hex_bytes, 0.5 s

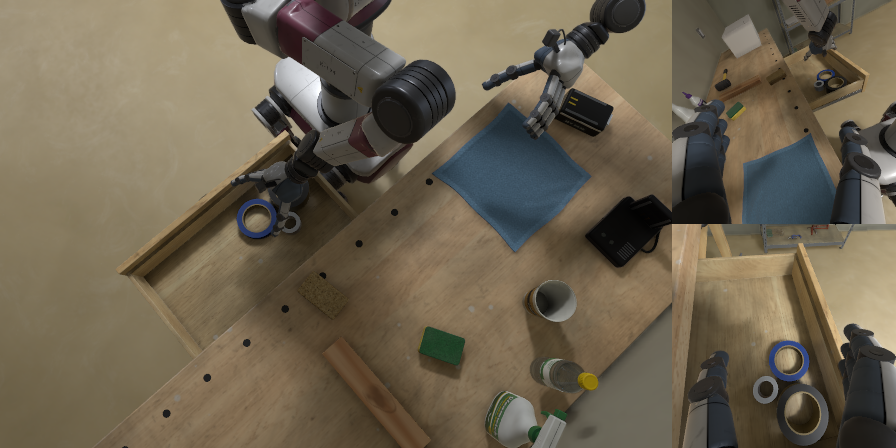R -197 1094 273, -64 70 -32, -54 -12 83, 126, tips 0 -76 145, 23 74 146, 0 74 147, -23 74 147. L 340 871 423, -70 46 -55, -38 42 83, 126, tips 0 76 145, 23 -74 147, 0 -74 147, -23 -74 147. Camera 1306, -1 98 20, 100 1 0

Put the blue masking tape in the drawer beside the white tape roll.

8187F17DE80080080000F800800800800800800800800800800800800800800800800800800000800800800800800800800800800800800800
